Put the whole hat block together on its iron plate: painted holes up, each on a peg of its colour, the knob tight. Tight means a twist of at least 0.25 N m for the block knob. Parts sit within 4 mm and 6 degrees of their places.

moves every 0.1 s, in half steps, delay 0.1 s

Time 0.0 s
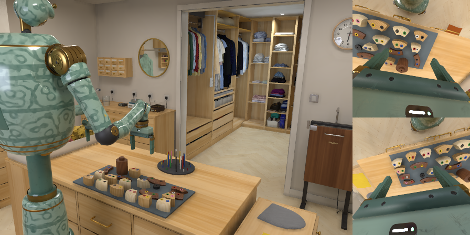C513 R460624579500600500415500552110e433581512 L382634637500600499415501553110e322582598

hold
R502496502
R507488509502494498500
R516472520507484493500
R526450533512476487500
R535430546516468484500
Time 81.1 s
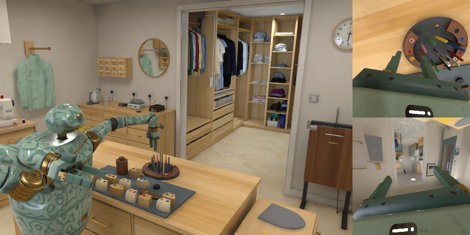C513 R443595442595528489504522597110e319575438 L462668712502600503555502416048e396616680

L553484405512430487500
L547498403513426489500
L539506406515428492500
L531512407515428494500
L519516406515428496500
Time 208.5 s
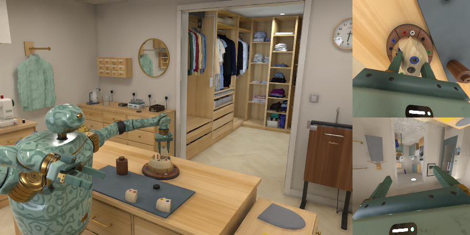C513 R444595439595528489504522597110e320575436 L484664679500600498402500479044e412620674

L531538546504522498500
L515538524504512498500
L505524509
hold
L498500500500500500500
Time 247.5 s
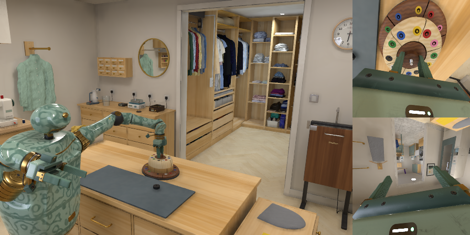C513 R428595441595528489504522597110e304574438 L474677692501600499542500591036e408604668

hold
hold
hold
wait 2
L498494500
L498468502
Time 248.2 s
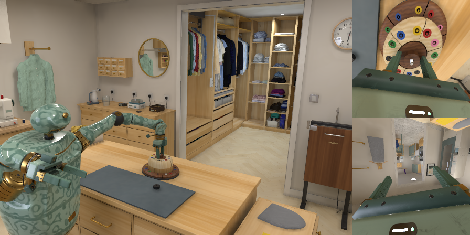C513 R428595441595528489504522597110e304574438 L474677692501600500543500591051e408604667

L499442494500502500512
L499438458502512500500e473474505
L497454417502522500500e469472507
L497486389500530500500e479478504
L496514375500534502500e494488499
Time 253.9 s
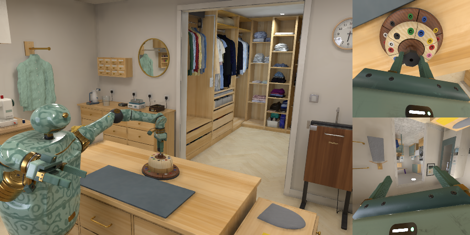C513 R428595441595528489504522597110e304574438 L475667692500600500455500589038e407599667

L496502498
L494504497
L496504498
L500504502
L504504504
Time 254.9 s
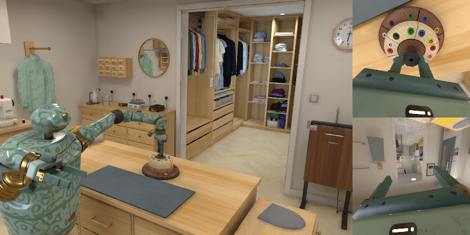C513 R428595441595528489504522597110e304574438 L475669692500600500455500589038e408600667

L500504500
L500504500
L498504500
L498506500
L498508500
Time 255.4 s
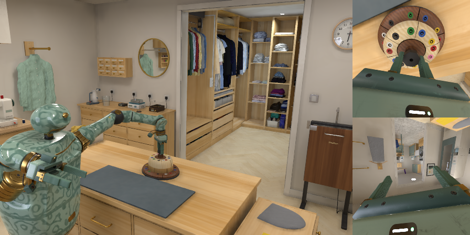C513 R428595441595528489504522597110e304574438 L475670692500600500455500589038e408601667

L500510500
L500510500
hold
L502500502
L500500500
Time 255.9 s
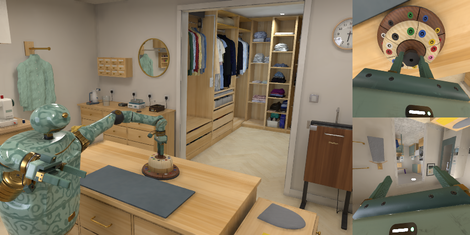C513 R428595441595528489504522597110e304574438 L475671692500600500455500589038e409601667

hold
hold
hold
hold
L500500500500546500500
L500502500500592500500
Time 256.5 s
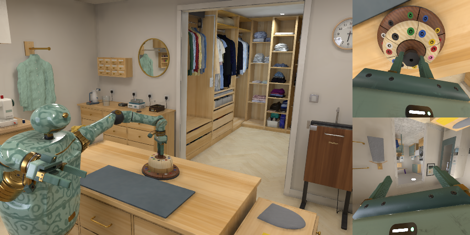C513 R428595441595528489504522597110e304574438 L475671692500600500460500591038e409601667

L498502500502606500500
L498502500502608502500
L498502500502608502500
L498502500502608500500
L498502502502610502500e498506502
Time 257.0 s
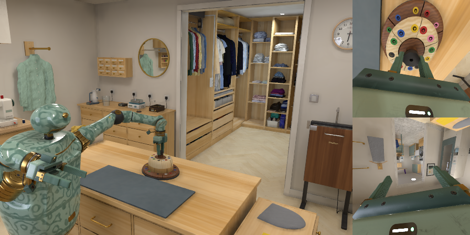C513 R428595441595528489504522597110e304574438 L475671692501600500556500583038e408601667

L498502502504610502500
L498502502504608500500
L500502502504608500500
L500502502504610500500
L500502504504610500500
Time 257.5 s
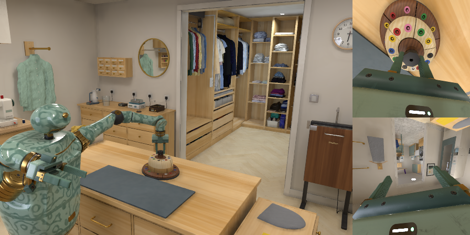C513 R428595441595528489504522597110e304574438 L475671692500600499600500494038e408602667

L500502504504608500500
L500502504504610500500e498506504
L502502504504608500500
L502502504502608500500
L502502502502610500500
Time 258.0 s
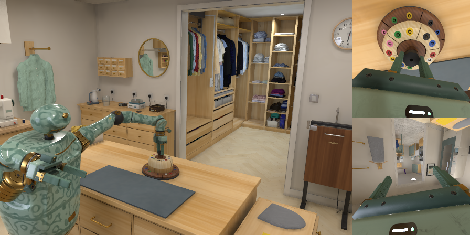C513 R428595441595528489504522597110e304574439 L474671692500600499546499411038e408602667

L502502502502610498500
L502502502502608498500
L502502502502610498500
L502502502502610498500
L502502502502610498500e500504504
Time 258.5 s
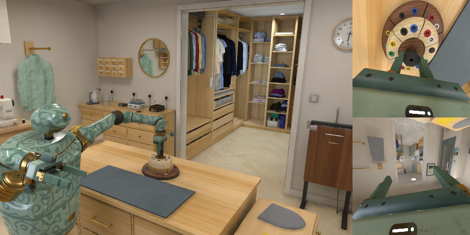C513 R428595441595528489504522597110e304574439 L474671692500600499447499415038e408602667

L504502500502610498500
L502502500502608498500
L502502500502608498500
L502502500502608498500e493506505
L502502500502610498500
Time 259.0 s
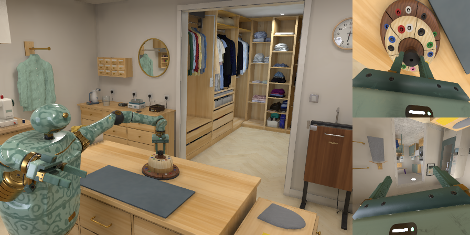C513 R428595441595528489504522597110e304574438 L475672692500600500400500503038e409602667

L502502498502600498500
L502502498502564498500
hold
hold
hold
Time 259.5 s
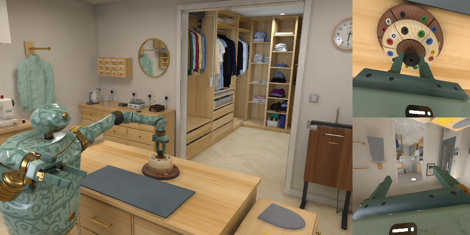C513 R428595441595528489504522597110e304574438 L475672692500600500419500558038e408602667

L500498500500500500500
hold
hold
hold
L500500498500500500518
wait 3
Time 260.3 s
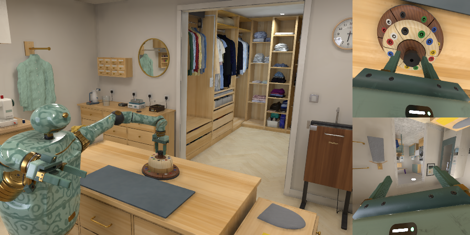C513 R428595441595528489504522597110e304574438 L475672692500600500419500558056e409603667

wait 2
L500498502500482498500
L500500502500438498500
L500502500500404500500
L500500498500390500500
L500500500500388498500
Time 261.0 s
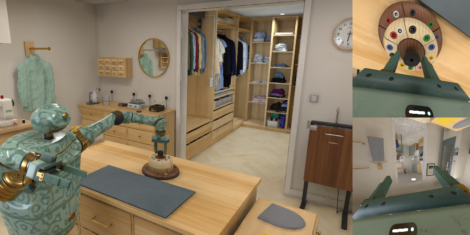C513 R428595441595528489504522597110e304574438 L475672692500600500402500521056e409602667

L498500500500390498500
L498500500498388500500e498502500
L500498500498388500500
L500500500500390498500
L500498500500388498500
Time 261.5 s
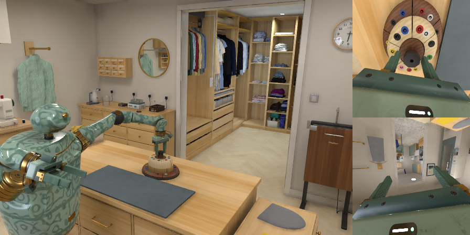C513 R428595441595528489504522597110e304574438 L475672692500600500434500425056e409602667

L498498500500388500500e496504502
L498500500500388500500
L500500500500388498500
L500498500500390498500
L500498500500390500500
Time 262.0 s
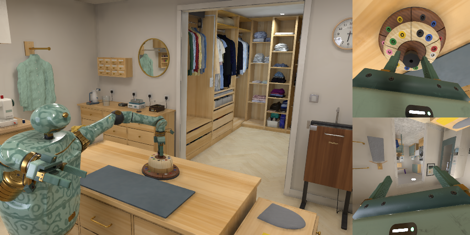C513 R428595441595528489504523597110e304574438 L475672692500600500533500406056e408602667

L500500500498390500500
L500500500498388498500
L498498500500388498500
L498498500500388500500e500500500
L500498500500388500500
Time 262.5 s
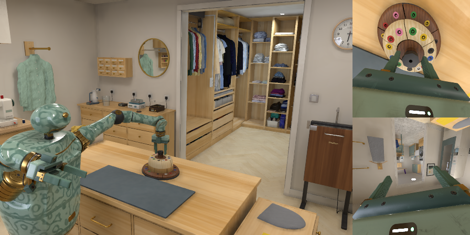C513 R428595441595528489504522597110e304574438 L475672692500600500598500482056e409601667

L500500500500388500500
L500500500500390498500
L498500500498390498500
L498498500498388498500e498500502
L500498500500390500500
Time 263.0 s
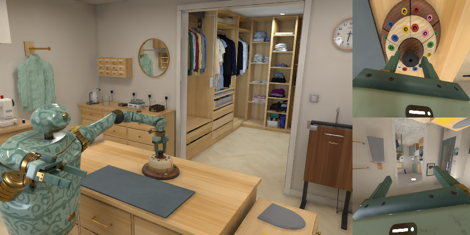C513 R428595441595528489504522597110e304574438 L475672692500600500563500577056e409600666

L500500500500390500500
L500500500498408500500
L498498500498450500500
L498498500500486500471
hold
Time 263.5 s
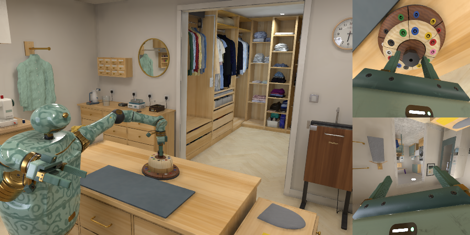C513 R428595441595528489504522597110e304574438 L475672693500600500484500599056e410600666

hold
hold
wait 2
L500500500500546500500
L500500502502594500500e495508506
L500500502502610500500
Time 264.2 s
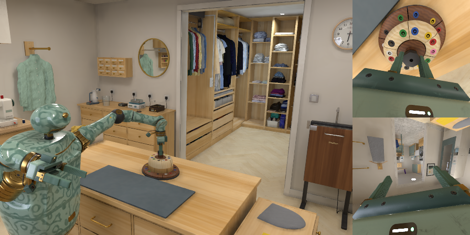C513 R428595441595528489504522597110e304574438 L475672692500600500497500600038e410600666

L498500502502610500500
L498500502502612500500
L498500504502610500500
L500500504502612500500
L500500504502612500500
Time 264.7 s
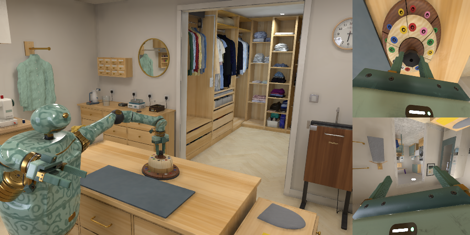C513 R428595441595528489504522597110e304574439 L475672692500600499585500552038e409601666

L499500506502612500500
L499500506504612500500e498504504
L501500506504610500500
L501500506502610500500
L501500506502612500500
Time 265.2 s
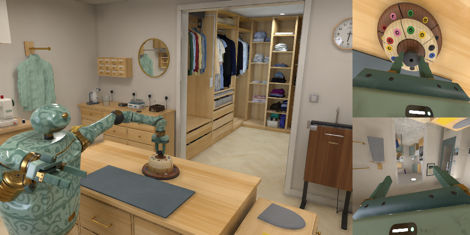C513 R428595441595528489504522597110e304574438 L475672692500600499588500452038e409602667

L501500506504612500500
L503500506504612498500
L503500506502612498500e502504502
L503500506502610500500
L504500504502610498500
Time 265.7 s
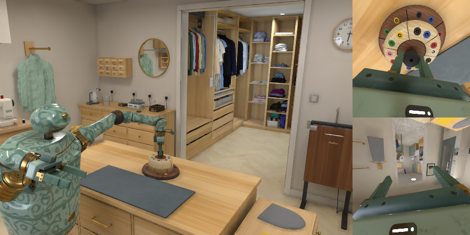C513 R428595441595528489504522597110e304574438 L474672692499600499501499400038e409602667

L506500505502612498500
L506500505502612498500
L504500504502612498500e494504503
L504500502502610498500
L504500502502610498500
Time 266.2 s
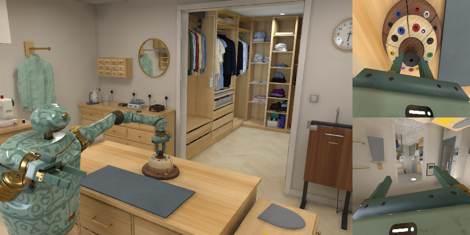C513 R428595441595528489504522597110e304574438 L474672692499600499413499451038e409602667

L504500502502612498500
L504500500502612498500
L504500500502602498500
L502500500502564498500e497506506
hold
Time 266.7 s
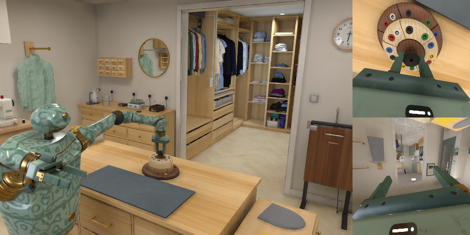C513 R428595441595528489504522597110e304574438 L475672692499600500413500549038e409602667

hold
hold
L502500500500500498518
hold
hold
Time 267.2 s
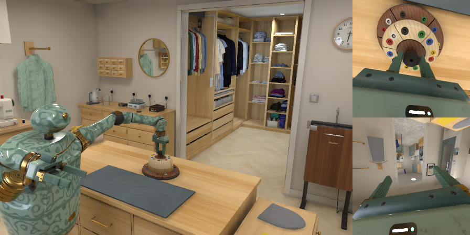C513 R428595441595528489504522597110e304574439 L475672692500600500418500558056e409603667

hold
hold
hold
L500500500500474500500
L500500500500430500500
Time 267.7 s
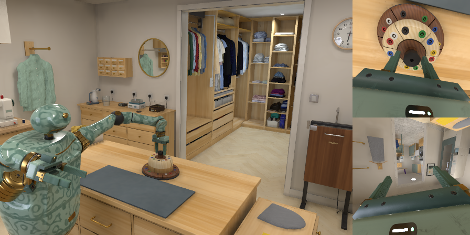C513 R428595441595528489504522597110e304574439 L475672692500600500417500555056e408603667

L500498500500400500500
L500498500500390500500
L500500500500390498500
L500500500500388498500e496504504
L500498500498390498500
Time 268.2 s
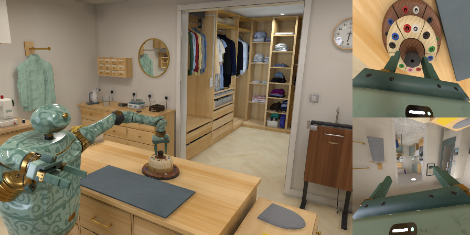C513 R428595441595528489504522597110e304574439 L475672692500600501407500464056e409602667

L498500502498388500500
L498500500500388500500
L500498500500388498500
L500498500500388498500
L498498500500390500500
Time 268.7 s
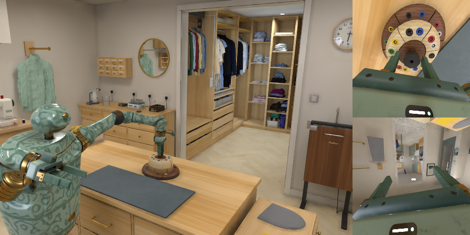C513 R428595441595528489504522597110e304574438 L475672693500600500486500401056e409602667

L500500500500390500500e498502500
L500500500500390498500
L500500500500388498500
L500498500500388498500
L500498500500390500500
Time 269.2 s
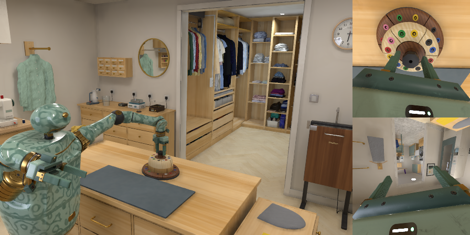C513 R428595441595528489504522597110e304574438 L475672693500600501579500439056e409602667

L498498500498388500500
L498500500498388498500e498500502
L500500500500390498500
L498500500500388500500
L500498500498390500500e498502500
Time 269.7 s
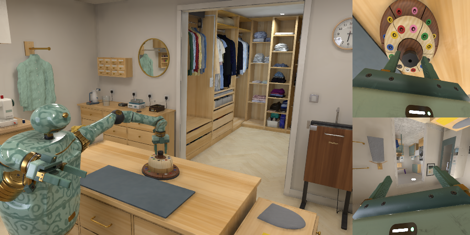C513 R428595441595528489504522597110e304574438 L475672693500600501592499539056e409601666

L500498500498390500500
L498500500500388500500
L500500500500388498500
L500498500500388498500
L498498500498416500500
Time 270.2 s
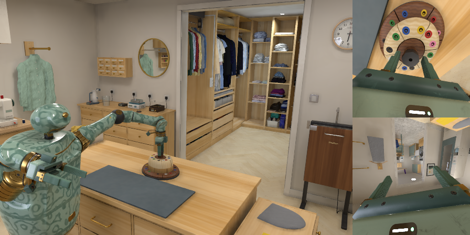C513 R428595441595528489504522597110e304574438 L475672693500600500511499599056e410600666

L498500500498458500500
L498500500500490500471
hold
hold
hold
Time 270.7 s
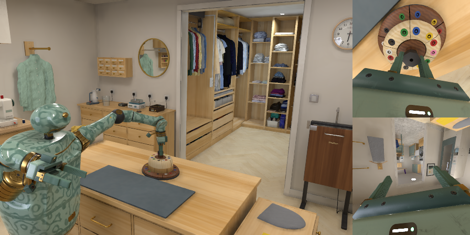C513 R428595441595528489504522597110e304574438 L475672692500600500483500598038e410600666

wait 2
L500498502502546500500
L500498502502594500500
L498498502502612500500e493508507
L498498502502612500500
L498498502502614500500
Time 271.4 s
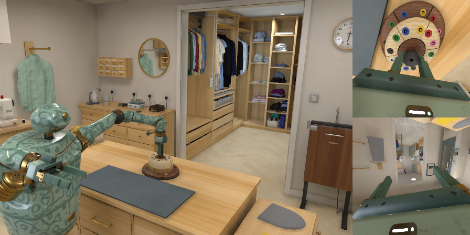C513 R428595441595528489504522597110e304574438 L475672692500600500537500593038e409601666

L498498504502612500500
L498498504502614500500
L497498506504612500500
L497500506504612500500
L497500508504612500500
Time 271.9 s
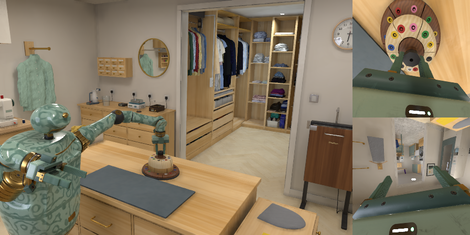C513 R428595441595528489504522597110e304574438 L475672692500600499599500513038e409601667

L499500508504612500500e498504502
L499500508504612500500e496506504
L501500508504614498500
L501500508504614498500
L501500508504614498500
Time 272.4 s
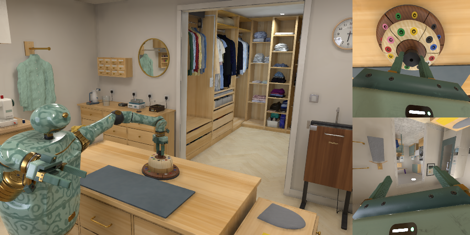C513 R428595441595528489504522597110e304574438 L474672692500600499561499420038e408602667

L503500508502612498500
L503500508502612498500
L503500506502612498500
L505500507502612498500
L505500507502614498500e498506502
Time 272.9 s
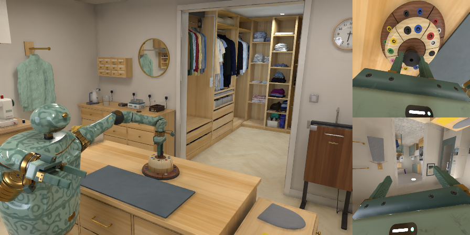C513 R428595441595528489504522597110e304574438 L474672692499600499461499408038e409602667

L506500505502612498500
L506500505502614498500
L506500503502612498500
L504500502502614498500
L504500502502612498500
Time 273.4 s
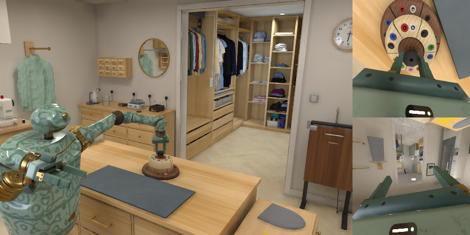C513 R428595441595528489504522597110e304574439 L475672693499600500401499490038e409602667

L504500500502606498500
L504500500502566498500
hold
L502500502500504498500e494504503
Le496504504
